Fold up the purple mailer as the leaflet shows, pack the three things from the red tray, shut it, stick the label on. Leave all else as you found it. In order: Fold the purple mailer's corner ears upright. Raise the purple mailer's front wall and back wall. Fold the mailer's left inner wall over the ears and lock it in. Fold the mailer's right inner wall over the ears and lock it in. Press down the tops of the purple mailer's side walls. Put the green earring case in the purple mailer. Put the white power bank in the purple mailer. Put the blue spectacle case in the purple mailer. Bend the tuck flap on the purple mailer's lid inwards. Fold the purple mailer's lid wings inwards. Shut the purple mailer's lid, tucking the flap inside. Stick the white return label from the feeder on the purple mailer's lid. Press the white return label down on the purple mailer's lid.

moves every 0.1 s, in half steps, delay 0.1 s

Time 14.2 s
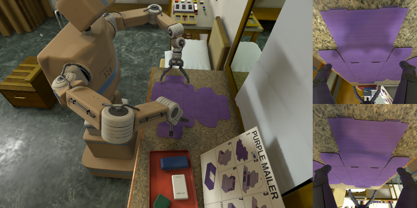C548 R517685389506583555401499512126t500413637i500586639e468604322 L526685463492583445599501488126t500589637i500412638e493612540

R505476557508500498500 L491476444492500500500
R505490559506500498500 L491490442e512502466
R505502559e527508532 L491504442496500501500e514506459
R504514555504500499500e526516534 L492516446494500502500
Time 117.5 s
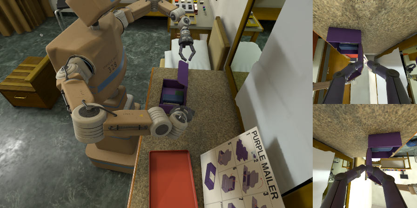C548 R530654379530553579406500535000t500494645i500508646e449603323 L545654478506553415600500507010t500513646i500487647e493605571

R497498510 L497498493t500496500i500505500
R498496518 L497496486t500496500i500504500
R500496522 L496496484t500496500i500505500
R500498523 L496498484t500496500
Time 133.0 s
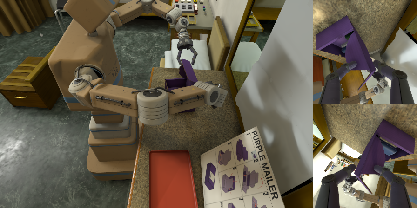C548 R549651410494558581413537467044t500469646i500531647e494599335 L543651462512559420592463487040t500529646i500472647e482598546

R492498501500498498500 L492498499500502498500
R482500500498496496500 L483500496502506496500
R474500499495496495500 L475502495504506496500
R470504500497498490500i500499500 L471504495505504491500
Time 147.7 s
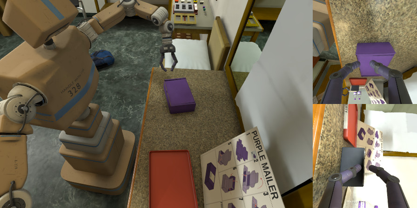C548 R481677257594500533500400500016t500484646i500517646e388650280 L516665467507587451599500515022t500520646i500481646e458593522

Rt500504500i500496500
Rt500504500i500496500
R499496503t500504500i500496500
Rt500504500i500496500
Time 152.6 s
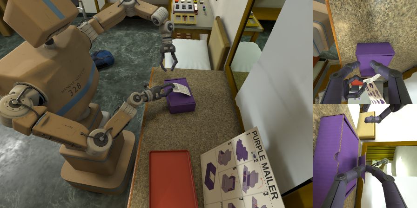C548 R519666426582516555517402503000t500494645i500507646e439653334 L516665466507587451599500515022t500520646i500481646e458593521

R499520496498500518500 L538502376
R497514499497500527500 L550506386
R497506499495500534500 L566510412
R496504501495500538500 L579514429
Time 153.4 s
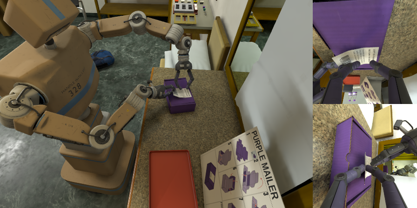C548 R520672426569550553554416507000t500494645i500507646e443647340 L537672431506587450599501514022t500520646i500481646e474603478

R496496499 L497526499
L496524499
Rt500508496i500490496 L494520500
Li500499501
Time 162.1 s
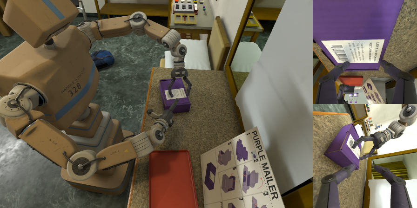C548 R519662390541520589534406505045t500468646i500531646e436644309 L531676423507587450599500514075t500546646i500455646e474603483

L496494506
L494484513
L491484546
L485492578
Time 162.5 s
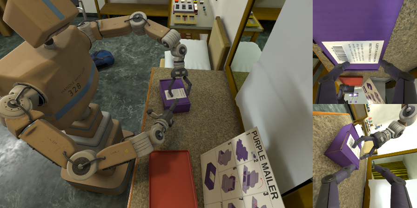C548 R519662390541520589534406505045t500468646i500531646e436644309 L530675424507587450599500514075t500546646i500455646e474602484

L485506565
L491514527
L494512502
L497502499
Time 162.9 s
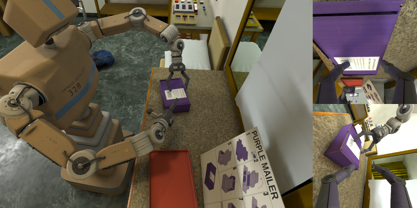C548 R519662391541520589534406505045t500468646i500531646e436644309 L529676435507586450599500514075t500546646i500454646e472602495

L496488501
L493470505
L488456515
L482456528
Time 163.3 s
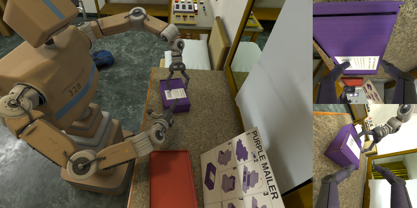C548 R519662391541520589534406505045t500468646i500531646e436644309 L528672436507586450599500514075t500546646i500455646e471599497

L472460553
L465464574
L457466598
L452470609e453478581
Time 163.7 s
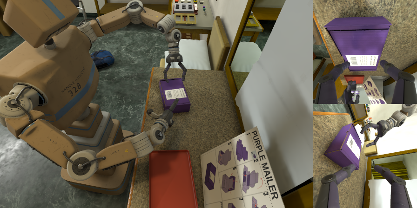C548 R519662391541520589534406505045t500468646i500531646e436644309 L523664449508586450599499515075t500546646i500455647e465594512

L464480577
L482490532
hold
hold
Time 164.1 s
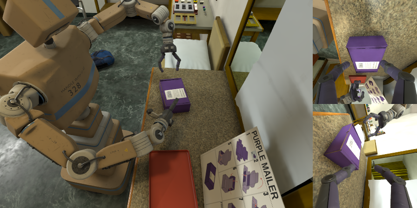C548 R519662391541520589534406505045t500468646i500531646e436644309 L517661462508586450599499515075t500546646i500455647e459592519

hold
hold
L495496498
hold
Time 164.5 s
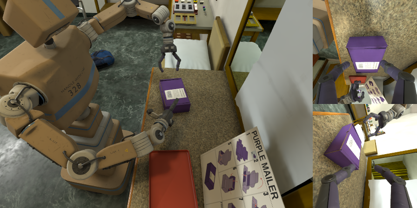C548 R519662391541520589534406505045t500468646i500531646e436644309 L517661462507587450599500514075t500546646i500455647e460592519

hold
L497496499
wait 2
L509508448
L518520398
L522526377
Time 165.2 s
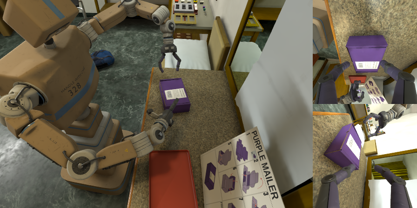C548 R519662391541520589534406505045t500468646i500531646e436644309 L518662458507586450599500514075t500546646i500455647e461592517

L519526387500502500500
L514526403
L509528414
L507528425
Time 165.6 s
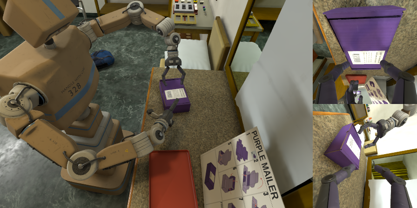C548 R519662391541520589534406505045t500468646i500531646e436644309 L523669433506587451599501513075t500546646i500455647e471597496

L506528440
L502526465
L498522488
L496514499
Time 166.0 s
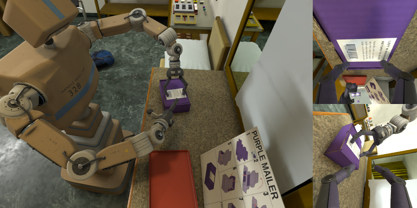C548 R519662390541520589534406505045t500468646i500531646e436644309 L524675422506587451599500513075t500546646i500455647e473601489

L497506503
L497494503
L495482504t500500501
L495480515
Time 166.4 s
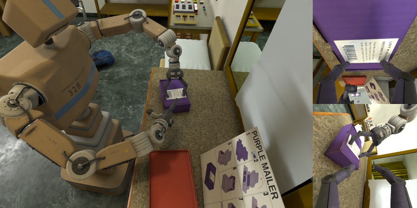C548 R519662390541520589534406505045t500468646i500531646e436644309 L524675422507587450599500513075t500546646i500455647e473601489

L492488531
L489498553
L488502566
L492510548
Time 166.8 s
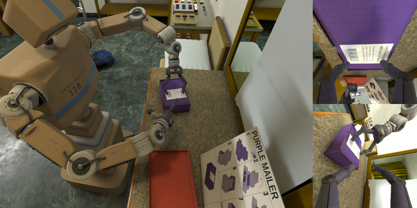C548 R519662390541520589534406505045t500468646i500531646e436644309 L523674430507587450599500514075t500546646i500455647e471600498

L494516519
L496514501
hold
Lt500501500
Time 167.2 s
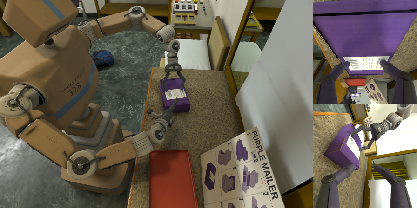C548 R519662390541520589534406505045t500468646i500531646e436644309 L523675434508586450599499514074t500545646i500455647e471601500

hold
hold
L494486502
L494464506
L492448518
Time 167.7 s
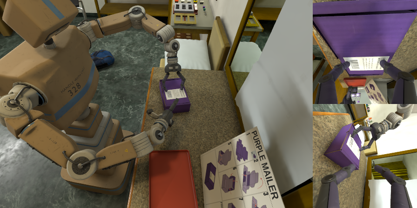C548 R519662391541520589534406505045t500468646i500531646e436644310 L523674435507587450599499514075t500546646i500455647e470599500

L482448538
L473452572e472470553
L464456600e458468573
L456458631e445476588
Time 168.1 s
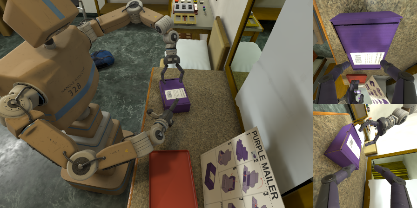C548 R519662390541520589534406505045t500468646i500531646e436644309 L519664446507587450599500514075t500546646i500455647e464593512

L451462641
L466478593
L485492535
hold
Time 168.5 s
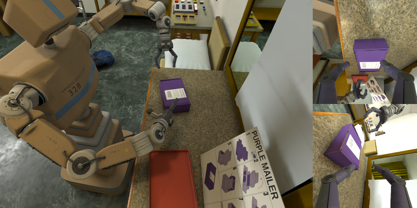C548 R519662391541520589534406505045t500468646i500531646e436644309 L512658468507586450599500514075t500546646i500455647e454591526

hold
hold
hold
hold
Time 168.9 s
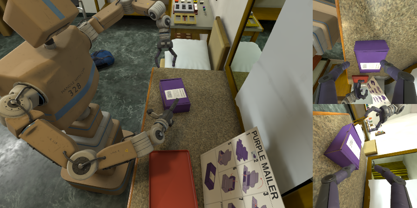C548 R519662391541520589534406505045t500468646i500531646e436644309 L512658468507587450599500513075t500546646i500455647e454591525

hold
hold
hold
hold
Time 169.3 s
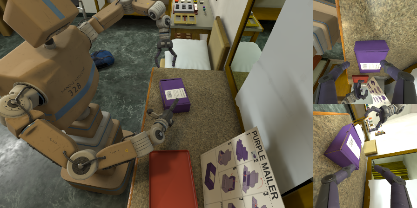C548 R519662391541520589534406505045t500468646i500531646e436644309 L512658468507587450599500513075t500546646i500455647e454591525

hold
hold
hold
hold
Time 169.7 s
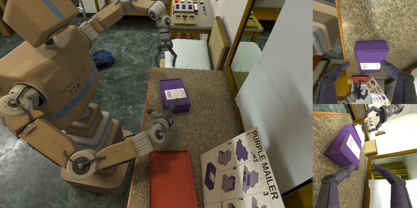C548 R519662391541520589534406505045t500468646i500531646e436644309 L512658468507587450599500513075t500546646i500455647e454591525

done
